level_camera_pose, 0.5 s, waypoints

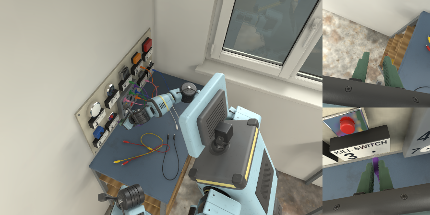R -229 1153 806, -66 70 29, 40 0 92, 11. L -177 986 270, -41 91 9, 25 1 97, 28. Base. Camera 1279, 1 78 63, 100 -1 0
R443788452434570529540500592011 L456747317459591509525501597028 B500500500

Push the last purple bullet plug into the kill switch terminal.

R438788453434570528540500592000 L456747317459591509524501597028
